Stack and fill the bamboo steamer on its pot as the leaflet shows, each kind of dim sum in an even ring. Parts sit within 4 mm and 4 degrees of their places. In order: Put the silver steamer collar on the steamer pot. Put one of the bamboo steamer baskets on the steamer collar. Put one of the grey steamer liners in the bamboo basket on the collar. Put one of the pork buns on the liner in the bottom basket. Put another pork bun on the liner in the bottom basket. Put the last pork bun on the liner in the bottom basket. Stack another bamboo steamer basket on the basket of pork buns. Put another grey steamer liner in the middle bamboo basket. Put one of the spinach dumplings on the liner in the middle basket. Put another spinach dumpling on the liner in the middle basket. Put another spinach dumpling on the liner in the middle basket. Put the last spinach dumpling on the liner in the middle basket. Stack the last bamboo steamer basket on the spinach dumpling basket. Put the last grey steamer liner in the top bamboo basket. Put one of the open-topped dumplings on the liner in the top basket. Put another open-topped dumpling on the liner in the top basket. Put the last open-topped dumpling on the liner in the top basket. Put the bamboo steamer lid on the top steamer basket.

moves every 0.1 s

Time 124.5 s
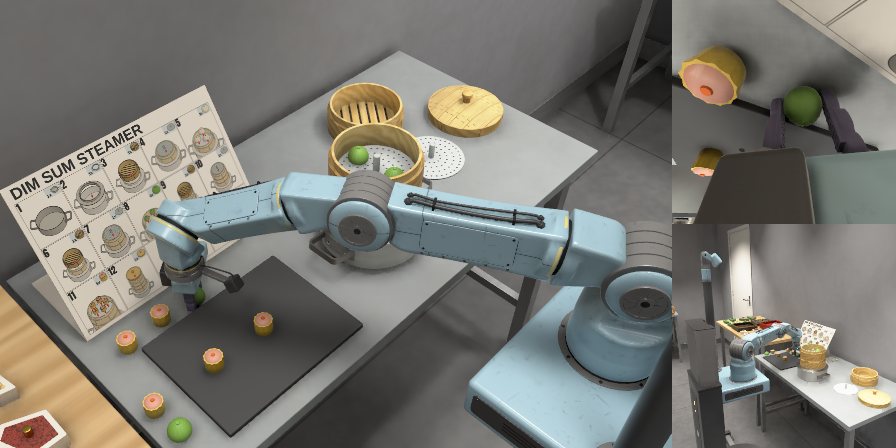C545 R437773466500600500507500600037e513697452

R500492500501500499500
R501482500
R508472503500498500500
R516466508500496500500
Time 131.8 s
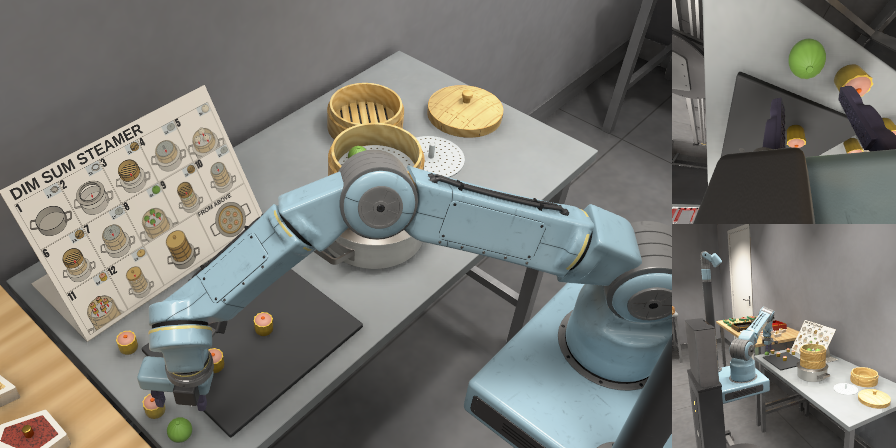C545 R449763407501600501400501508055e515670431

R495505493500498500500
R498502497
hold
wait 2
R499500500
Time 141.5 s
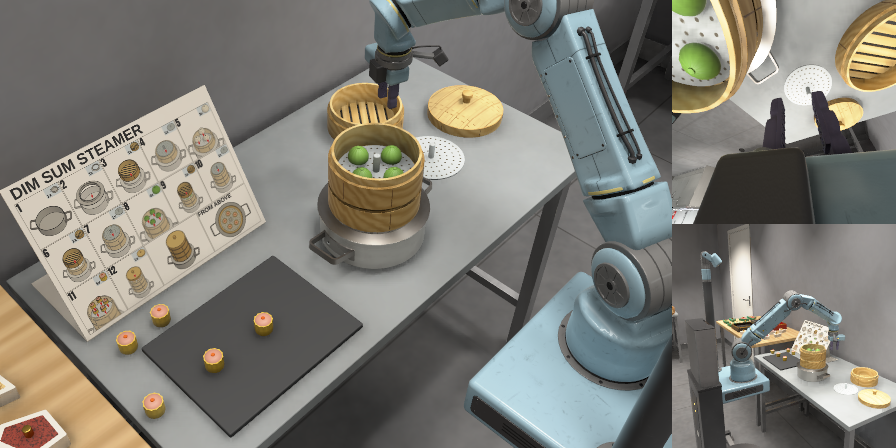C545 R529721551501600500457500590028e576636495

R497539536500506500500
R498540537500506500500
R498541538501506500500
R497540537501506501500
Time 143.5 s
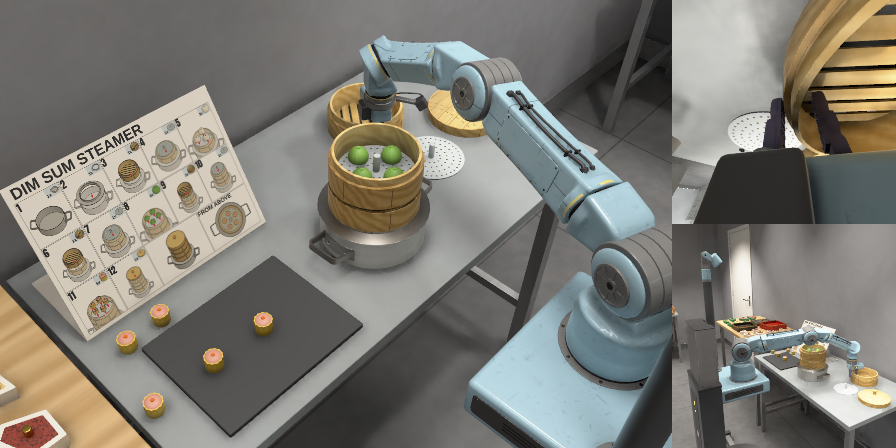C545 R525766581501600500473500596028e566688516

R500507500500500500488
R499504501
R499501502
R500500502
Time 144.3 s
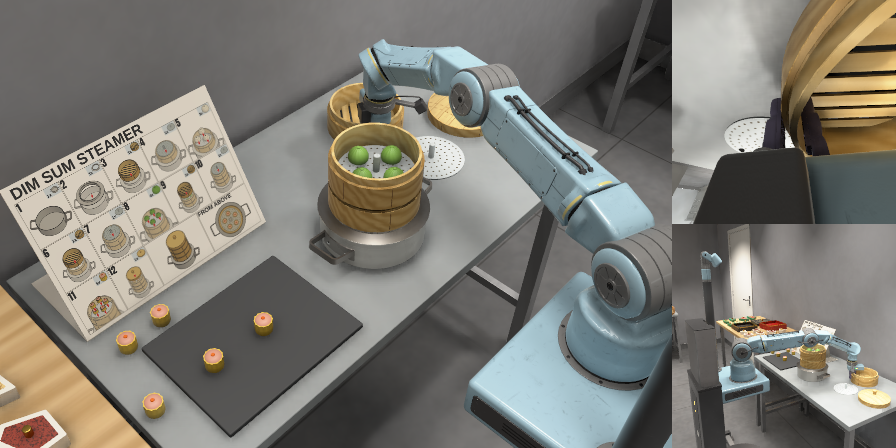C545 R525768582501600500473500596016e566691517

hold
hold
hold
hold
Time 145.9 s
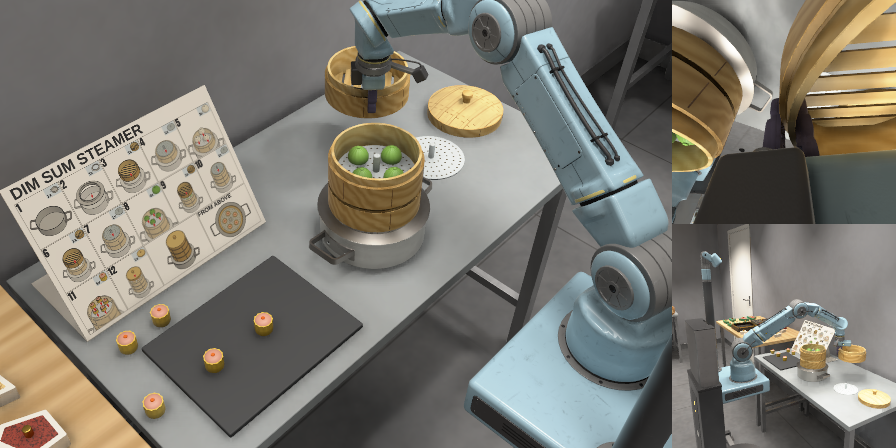C545 R520727557501600500498500600010e567646498

R492455466500509500500
R492465464501510500500
R491475461501511500500
R489484454500513500500
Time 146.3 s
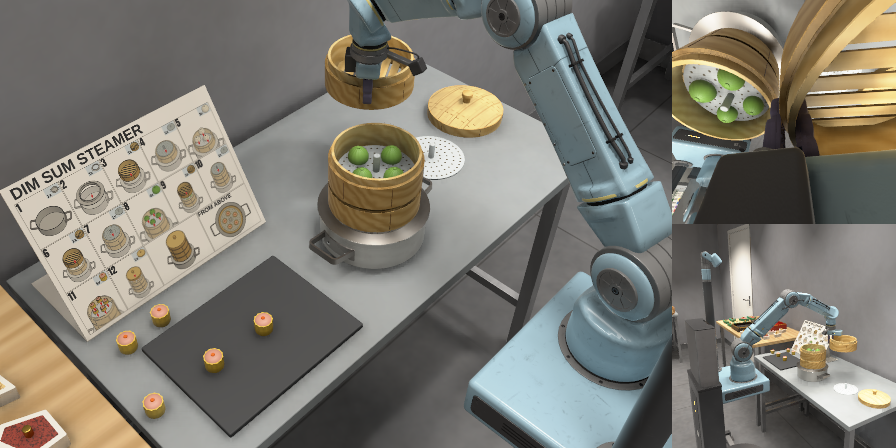C545 R517713543501600500511499599010e568631485

R488490448500515500500
R488493446500515499500
R488494446500515499500
R488496448500514500500
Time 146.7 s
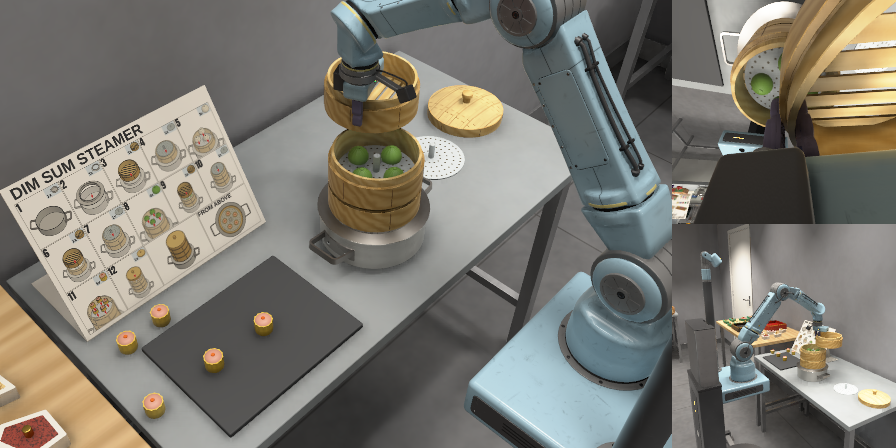C545 R512708520501600500533500594010e567622470

R489499451500513500500
R492505460500511500500
R494510470501508500500
R496509482501505500500
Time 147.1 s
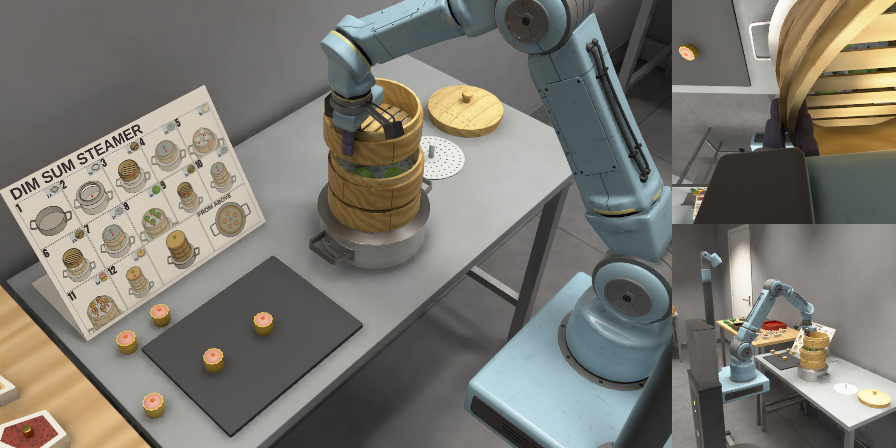C545 R509710501500600500550500586010e566618461

R497504491500503500500
R499501497
R500500499
R500499499501500499500
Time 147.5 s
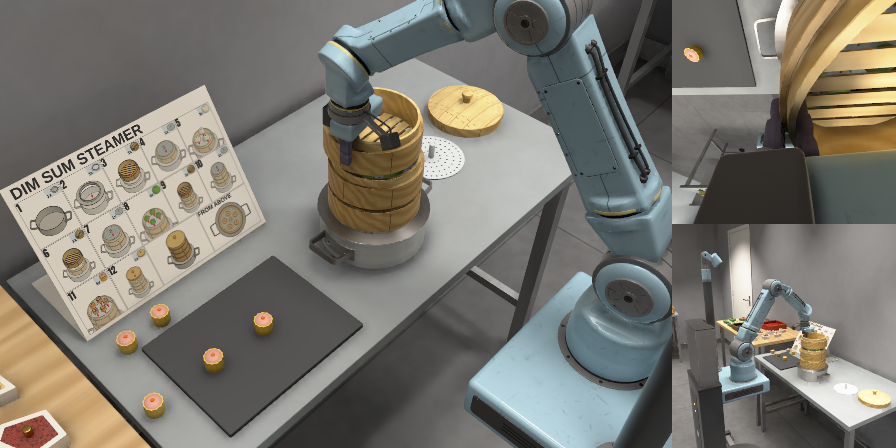C545 R508712497500600500554500584010e565618460

hold
hold
hold
R503503501501502500500
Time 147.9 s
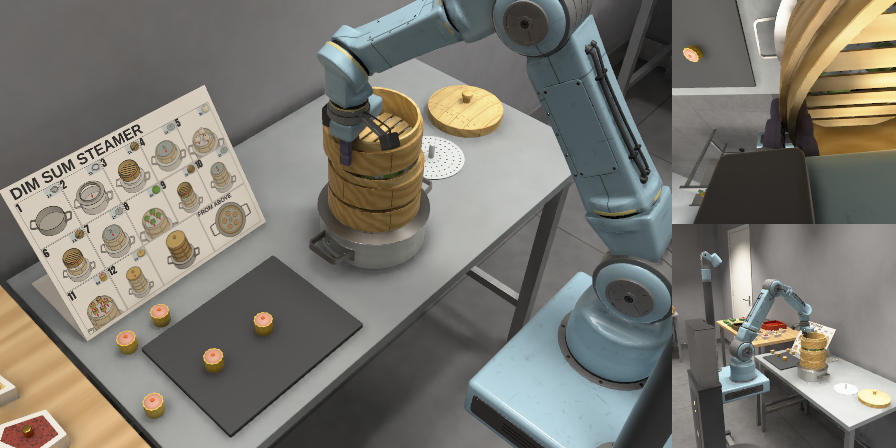C545 R508712497501600500554500584010e565618460

R505507501501504500500
R504509500
R502510500500501499500
R501508500500501499500
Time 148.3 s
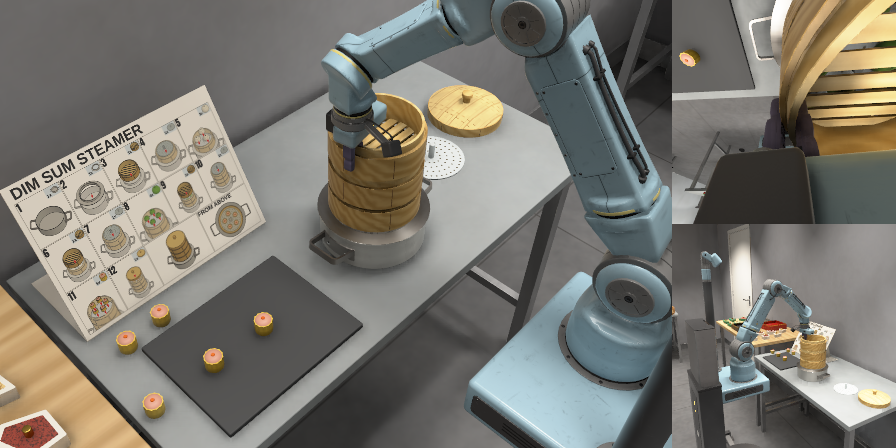C545 R509715497501600500557499582010e564618460

R500506500
hold
R500502500500500500513
hold
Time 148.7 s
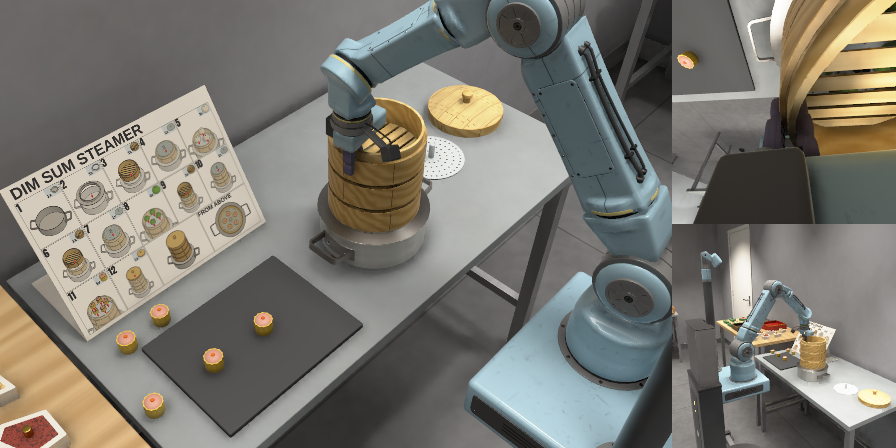C545 R509717497501600500557500582013e564619461

hold
hold
hold
R499500499
R499497498
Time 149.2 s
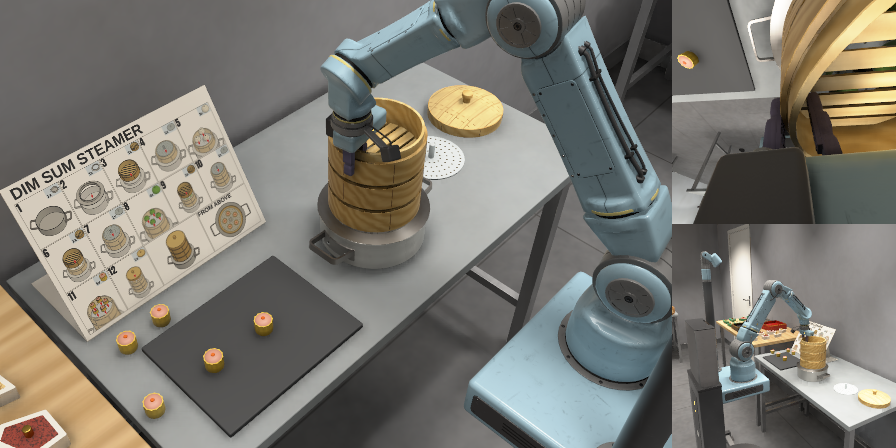C545 R509717497501600500558499582023e563619461

R499486499
R499473500
R500460501
R502454503500500500507
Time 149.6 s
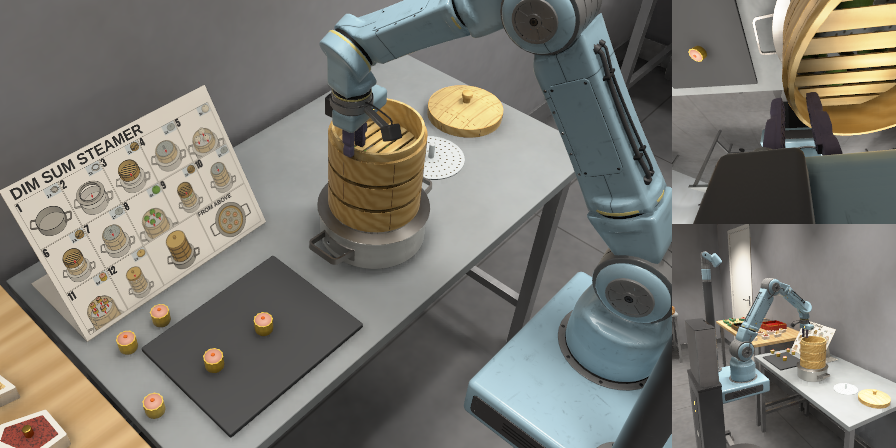C545 R509707497501600500558499582023e567616458

R508457513
R515468523500501500500
R521484534500502500500
R526498540500503500500
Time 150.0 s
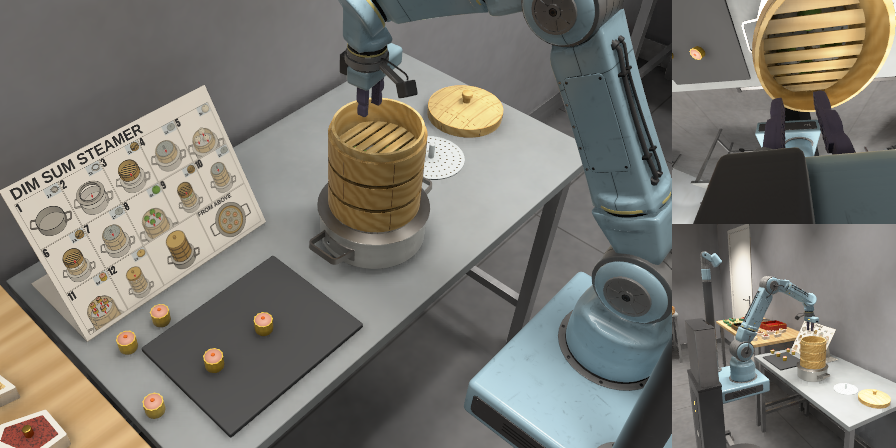C545 R516693508501600500559499581030e573613458

R529508544500503499500
R529512545500503500500
R529513545500503500500
R530513546500503500500
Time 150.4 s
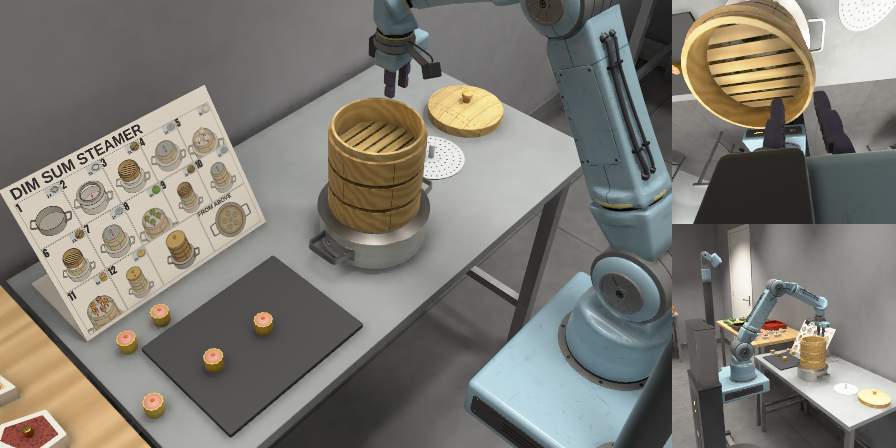C545 R527697526501600500562499578030e575617468

R530513545500502500500
R530515544501502500500
R525523537501503500500
R520532531
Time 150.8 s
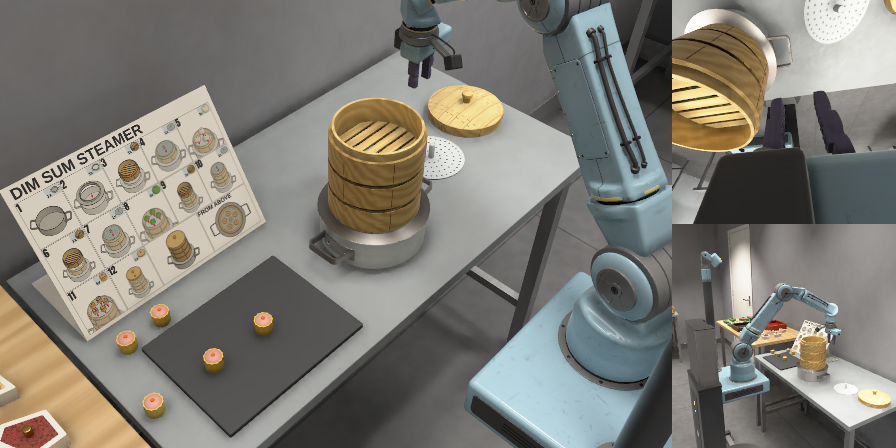C545 R539704544501600500565499576030e577623480

R516540525500502500500
R516546523
R515549522500501500500
R515549522501501500500
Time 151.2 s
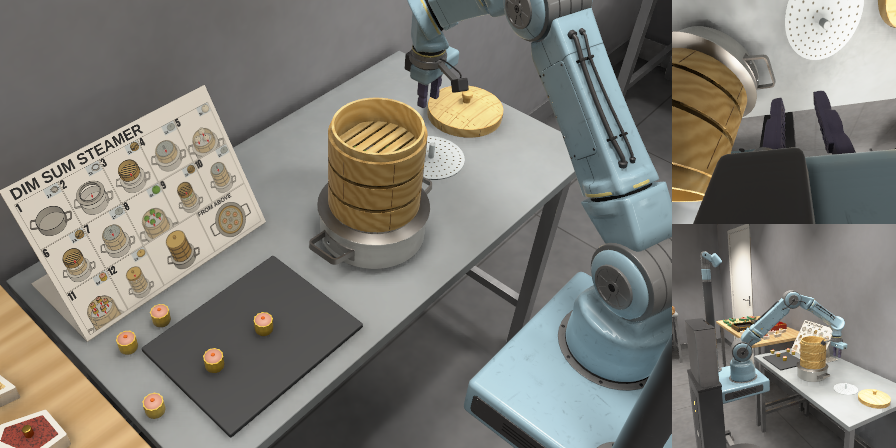C545 R546723555501600500567499575030e576633492

R515550522501502500500
R515547522
R515548522500502500500
R515548522
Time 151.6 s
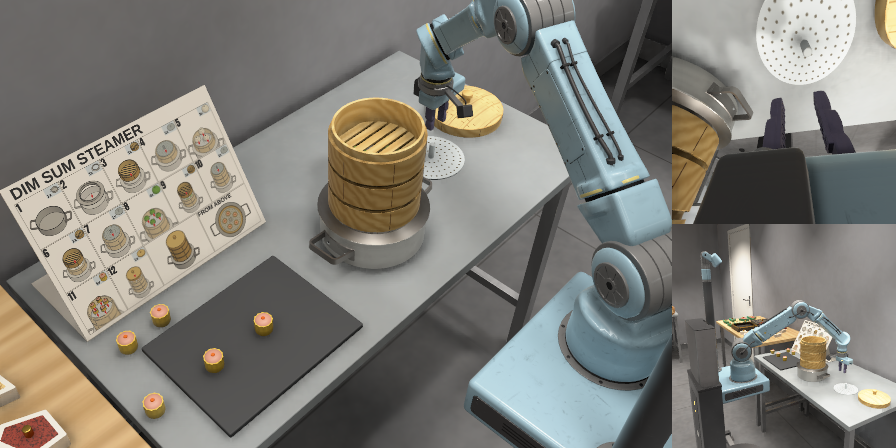C545 R553747566501600500569499573030e576646504

R512541518
R509530514501501501500
R506517508
R504509505
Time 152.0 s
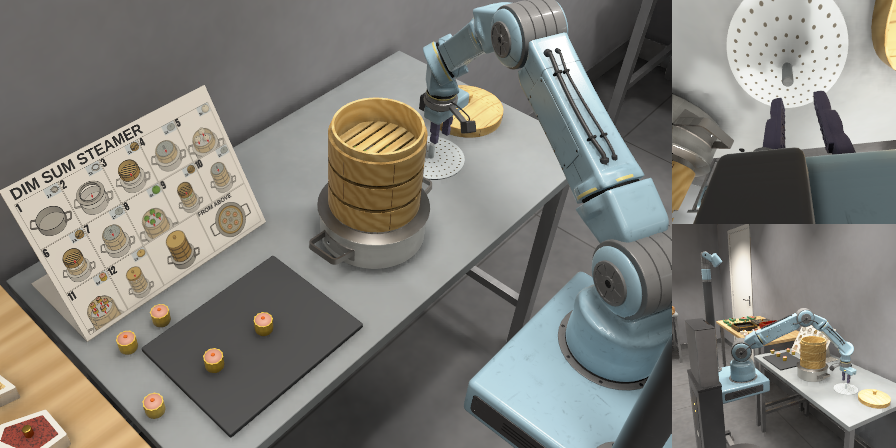C545 R556759571501600500569499572030e578657511

R500503502
R500502500
hold
hold
hold
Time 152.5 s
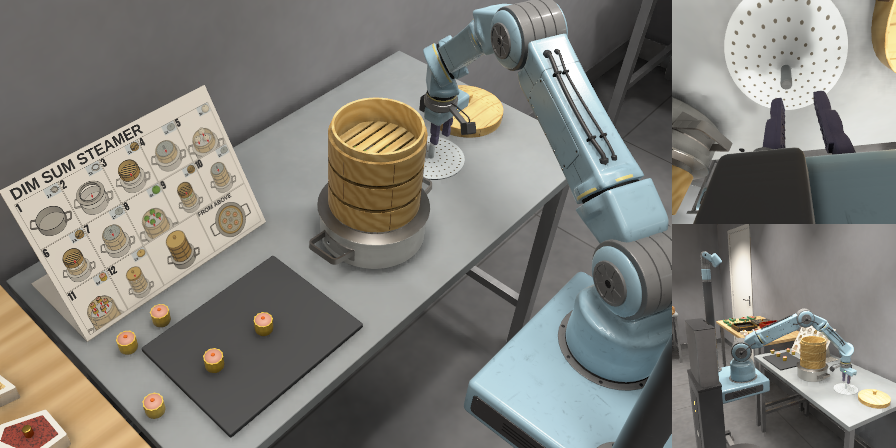C545 R556759572501600500569499572030e578658512

R495508503
R491517505499501500500
R493522503
R498521500
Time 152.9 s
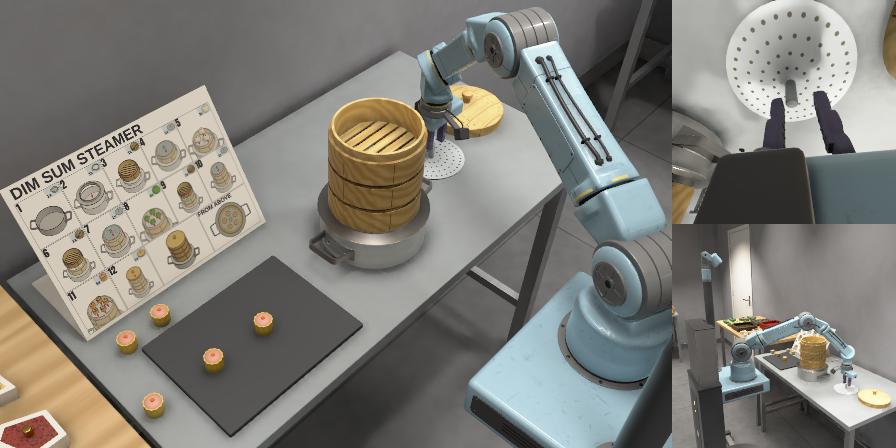C545 R554766573501600499570500572030e576664514

R500516500
R500512500500500500488
R501506501
R502501502
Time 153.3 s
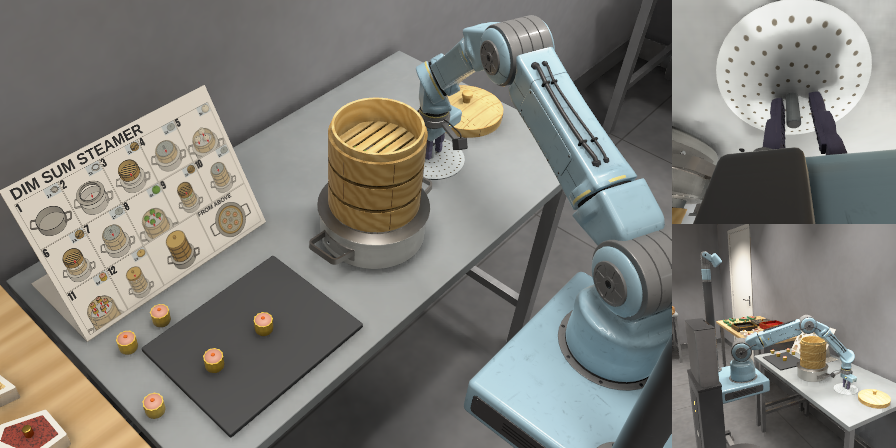C545 R554771573501600499570500571020e576668515

hold
hold
R500500500500500500490
hold
